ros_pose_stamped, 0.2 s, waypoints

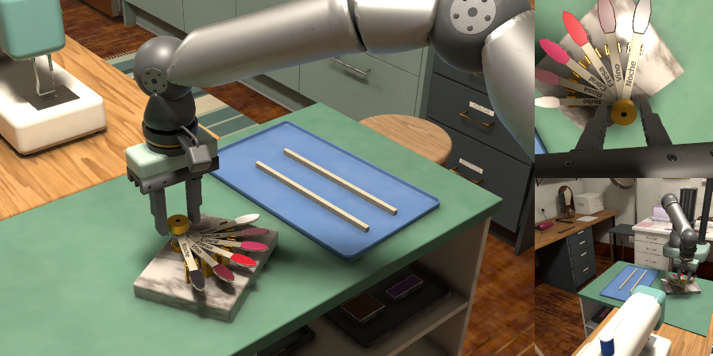R 644 195 873, 0 -1 -100, 8 100 -1, 38. Camera -51 598 1451, 66 -53 -54, -62 -78 1
pose: {position: {x: 0.6441, y: 0.1946, z: 0.8733}, orientation: {x: 0.040, y: 0.999, z: -0.003, w: 0.001}}
gripper: {position: 0.0381}

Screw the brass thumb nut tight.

pose: {position: {x: 0.6443, y: 0.1950, z: 0.8740}, orientation: {x: 0.040, y: 0.999, z: -0.003, w: 0.002}}
gripper: {position: 0.0001}
